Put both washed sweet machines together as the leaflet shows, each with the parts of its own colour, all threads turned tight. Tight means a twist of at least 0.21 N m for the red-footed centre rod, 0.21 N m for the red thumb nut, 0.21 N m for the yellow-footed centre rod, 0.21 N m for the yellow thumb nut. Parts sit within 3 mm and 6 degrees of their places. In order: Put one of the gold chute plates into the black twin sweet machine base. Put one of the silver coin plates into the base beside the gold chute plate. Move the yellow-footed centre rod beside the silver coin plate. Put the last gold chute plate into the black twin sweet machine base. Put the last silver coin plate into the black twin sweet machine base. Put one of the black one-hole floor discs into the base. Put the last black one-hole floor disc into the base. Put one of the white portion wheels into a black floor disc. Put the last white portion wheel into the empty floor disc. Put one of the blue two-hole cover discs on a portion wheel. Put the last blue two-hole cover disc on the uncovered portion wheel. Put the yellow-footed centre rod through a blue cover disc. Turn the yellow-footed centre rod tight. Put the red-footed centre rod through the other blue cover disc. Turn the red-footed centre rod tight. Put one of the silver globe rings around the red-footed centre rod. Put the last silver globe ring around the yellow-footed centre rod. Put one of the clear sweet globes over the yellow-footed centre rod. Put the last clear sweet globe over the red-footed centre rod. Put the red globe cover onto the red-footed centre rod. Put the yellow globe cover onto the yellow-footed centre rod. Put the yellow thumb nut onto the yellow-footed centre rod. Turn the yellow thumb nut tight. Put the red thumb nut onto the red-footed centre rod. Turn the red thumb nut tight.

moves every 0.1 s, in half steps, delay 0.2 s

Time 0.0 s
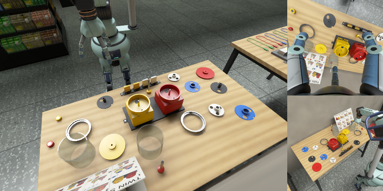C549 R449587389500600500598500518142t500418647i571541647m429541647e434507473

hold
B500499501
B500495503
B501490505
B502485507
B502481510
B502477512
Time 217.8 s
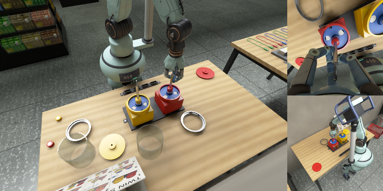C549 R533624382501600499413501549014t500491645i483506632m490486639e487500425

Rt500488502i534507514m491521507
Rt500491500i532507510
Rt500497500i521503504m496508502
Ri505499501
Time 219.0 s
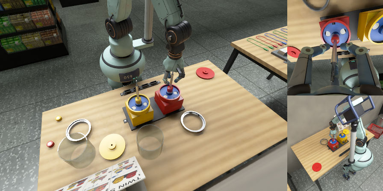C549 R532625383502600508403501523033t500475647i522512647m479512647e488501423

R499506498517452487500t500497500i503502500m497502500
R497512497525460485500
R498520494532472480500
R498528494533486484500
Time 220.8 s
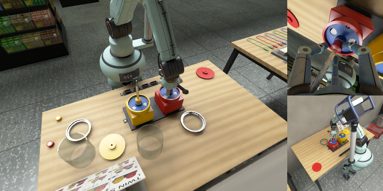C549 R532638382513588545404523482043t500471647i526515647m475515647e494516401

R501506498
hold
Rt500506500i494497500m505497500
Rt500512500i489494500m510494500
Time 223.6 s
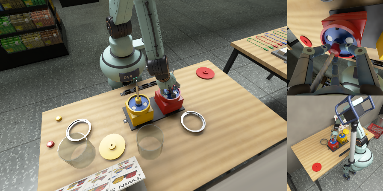C549 R532641382532589533407523528027t500478647i519511646m481511646e489512403

R498502501500518500500t500525487i472482482m527482482
R500500500502516499500
R500500500502514499500t500528484i469481478m531481478
R500500500500512500500t500527485i471481480m529482479
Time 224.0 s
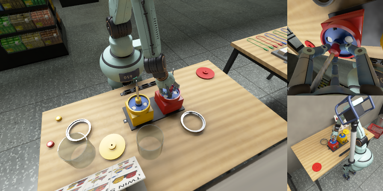C549 R532641382536589529411524538027t500478647i518511646m481510646e488511404

R500500500500510500500t500528484i469481479m531481478
Rt500527485i470481480m530481479
Rt500524488i474483484m526483484
Rt500525486i472482482m527482481
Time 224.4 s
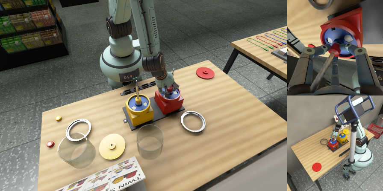C549 R532641382539589525415524547027t500479647i519511646m482511646e487510405

Rt500528484i469480479m530481478
R500500500501502498500t500532480i465478473m535478472
R500502500501508498500
R500502500501512498500
R500500500502514499500t500531481
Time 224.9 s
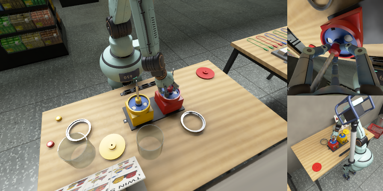C549 R532641382539588525416524548027t500479647i519511646m482510646e487510405

R500500500502512499500
Rt500529483i468479477m532479476
R500500500499502498500t500525487i473482483m527482482
Rt500528484i470480479m530480478
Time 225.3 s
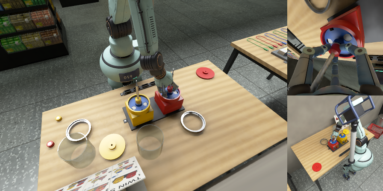C549 R532641382541588522420524556026t500479646i518511646m482511646e487509406

Rt500527485i471481481m529481479
R500502500502502499500t500524487i475483484m526483483
R500502500502508499500
R500500500502514499500t500527485i472481481m529481479
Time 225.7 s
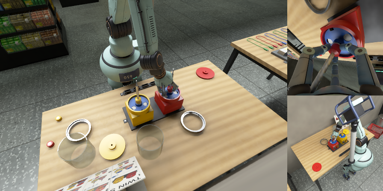C549 R532641382542588521421524556027t500479646i518511646m481511646e487509406

R500500500501514498500t500529483i469479478m532479476
R500502500499512498500t500529484i470480479m531479477
Rt500529483i468479478m531479476
Rt500532480i466478474m534477472
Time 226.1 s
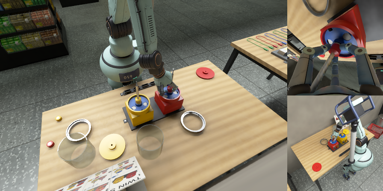C549 R532641382544588518426524563027t500479646i519511646m482511646e486509407

hold
Rt500532481
R502500499502502499500
R502500499502508499500
R502500499499512498500
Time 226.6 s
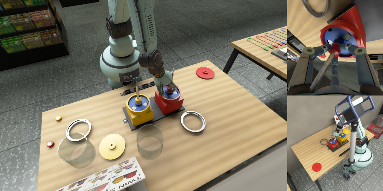C549 R532641382544588517427524565026t500479646i518511646m481510646e486508407

R502500499499514498500
R500500500501512498500
hold
hold
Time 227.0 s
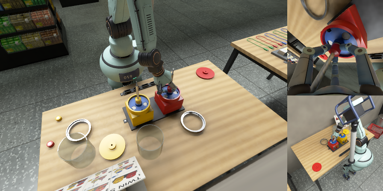C549 R532641382545588513433524571026t500479646i518511646m482510646e486508408

R501500498500502500500t500525486i474482483m527482481
Rt500509496i490493496m510493495
Rt500499500i501500500m499500500
Rt500497500i502501500m497501500
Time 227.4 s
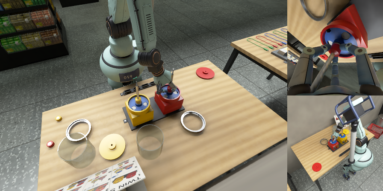C549 R532641382545588512435523572027t500479646i519511646m481511646e486507409

Rt500495500i503502500m496502500
Rt500491500i507504500m493504500
Rt500493500i508504500m493504500
Rt500496500i509504500m496502500
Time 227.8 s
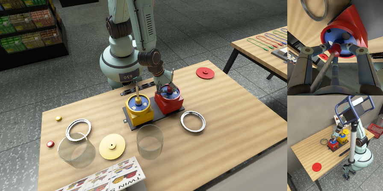C549 R532641382545588512435524572035t500474647i521513646m478513647e486507409

Ri505501501
Ri500499500
hold
Ri498499500
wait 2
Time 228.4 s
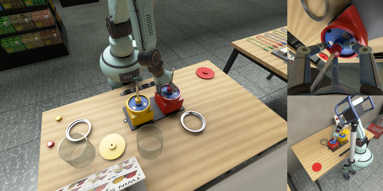C549 R532641382546588512435524572047t500469647i528516646m473516647e486508408

R500500500500490500500
R500500500499480502500
R502500499499472504500
R504500499499464502500
R501500498499460502500
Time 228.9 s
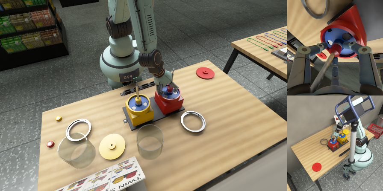C549 R532641382543589516428523565047t500469647i527515647m473516647e486508408

R501500498499460502500
R502498499501460502500
R502500499502460499500
R502500499502460499500
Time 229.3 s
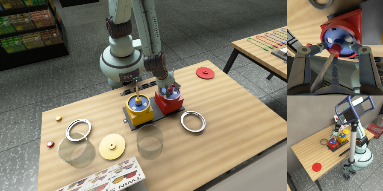C549 R533640382535590527411523541047t500469647i527515647m473516647e488510405

R503500497502462499500
R501500498501470498500
R502500499501478498500
R500500500502488499500
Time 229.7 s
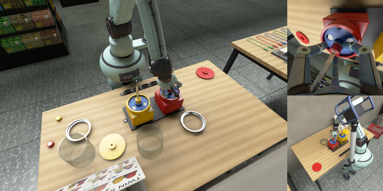C549 R533640382526589537404523514047t500469647i527515647m473516647e491513402

R500500500502496499500
hold
hold
R500500500500496500500
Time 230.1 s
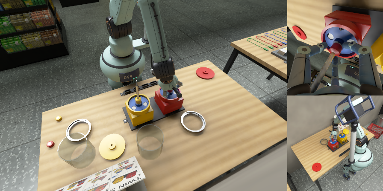C549 R533640382524588540403524506047t500469647i527515647m473516647e492515401

R502500499502494499500t500506500i495497500m505497500
Rt500512500i489494500m511494500
Rt500512500m511494500
Rt500508500i495497500
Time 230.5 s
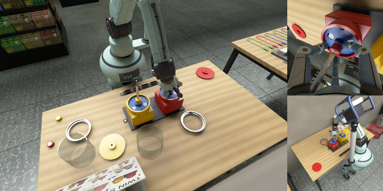C549 R533640382523588542403524504041t500472647i525514647m475514647e492515400

Rt500504497i492495495m506497496
Rt500504496i490495494m507496495
Rt500505496i489494494m508496495
Rt500506497m508495496
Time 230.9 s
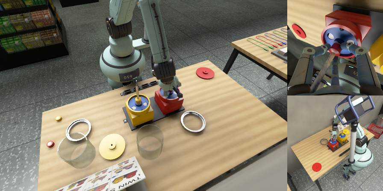C549 R533640382523588542403524504031t500478648i522513648m480512648e492515400

R500498500500502500500t500507497i488493495m509495495
R500498500500504500500t500508497m510494495
R500500500500506500500t500509496i486492493m512494494
R498500501502510499500i485491493m512493494
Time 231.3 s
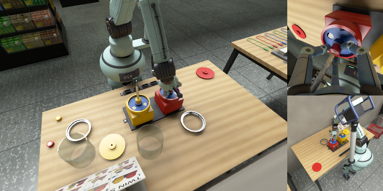C549 R533640382524588541403524505030t500478646i522512646m480511646e492515400

R498500501502514499500t500510495i484491492m514492493
R498500501500516500500t500511495i483491492
R498500501500516500500t500512495i481491492m515491492
R500500500502518499500t500513494i480492491m516490491
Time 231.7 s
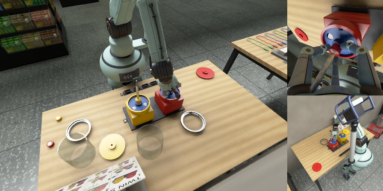C549 R533641382527588539404524513030t500478646i522511646m481511646e491515401

R498500501502518499500t500514494i479492490
R498500501502520499500t500515493i477492489m517489490
R500500500502520499500i477492489m518488490
R500500500502518499500t500516492m519487489
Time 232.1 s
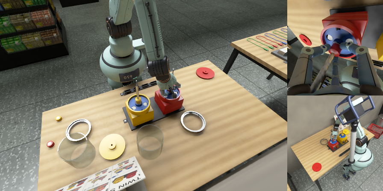C549 R532641382531588536406523523029t500478646i522510646m481512646e490513402

R498500501502518499500t500517492i478491489m519486488
R498500501500518500500t500518491i477491488m520485487
R498500501500518500500i476490488m521484487
R498500501502520499500t500519490i476490487m522484485
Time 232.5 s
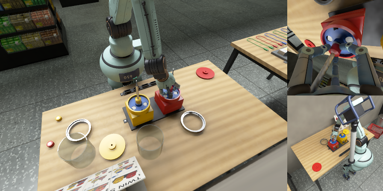C549 R532641382536588531411523538027t500478646i520510645m482512645e489512403

R498500501502518499500
R498500501500516500500t500521489i474489486m524483484
R498500501500516500500t500522488i473489485m524482483
R500498500502514499500t500523488i473489484m525481482
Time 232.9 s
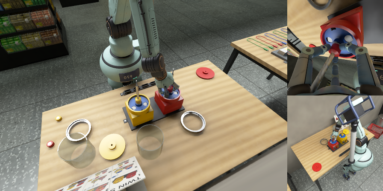C549 R532641382540588526416523550027t500478646i519509645m482511645e487511404

R500498500502510499500t500523487i472489483m526481481
Rt500524486i471488482m526480480
Rt500525486i470488482m527479479
Ri469487481m528479478
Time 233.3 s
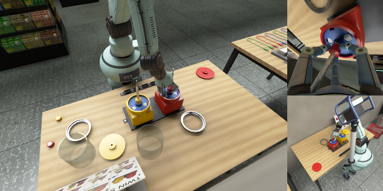C549 R532641382542588522421523557027t500479645i519509645m482511645e487510406

Rt500526485m529478477
Rt500527484i468486479m529477476
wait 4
R500496500501510498500
R498496501501516498500
R498496501501516498500
R498496501501514498500i467487480m529476476
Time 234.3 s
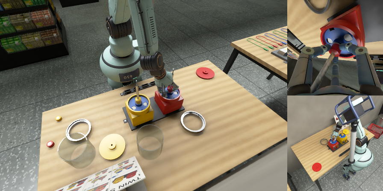C549 R532641382542588521422523559026t500479645i519510644m482511645e487509406

hold
hold
R498496501500508500500
R496496501501514502500
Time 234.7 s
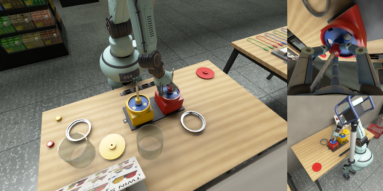C549 R532641382545588518428524565026t500479645i519510645m482511645e486509407

R496496501502516499500m528475476
R498496501501514498500
hold
hold
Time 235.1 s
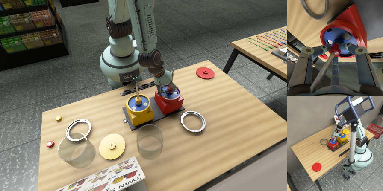C549 R532641382545588514433523570026t500479645i519509645m482511645e486508408

R496494501502508499500
R496494501502516499500
R496494501501516498500t500528483i468488480m528474475
R496494501501512498500
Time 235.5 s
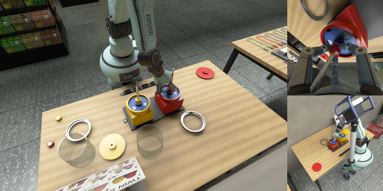C549 R532641382546588512436523574026t500479645i519509645m482511645e486507409

R496494501502508499500
hold
hold
R496494501501510496500i468489481
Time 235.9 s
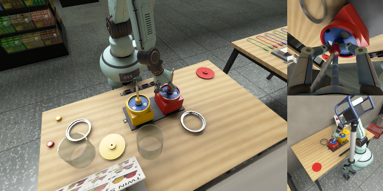C549 R532641382546588509442522579026t500479645i519509645m482511645e485507410

R494494502501516496500
R494494502499516498500
R494494502499514498500
hold
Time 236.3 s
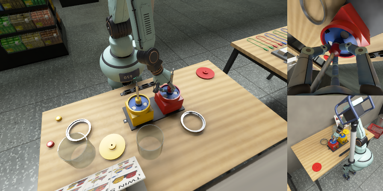C549 R532641382548588507446523581026t500479645i519509645m482511645e485506410

Ri468490481m528473474
hold
hold
Rt500515493i483494493m517487490
Rt500501500i499500500m501500500
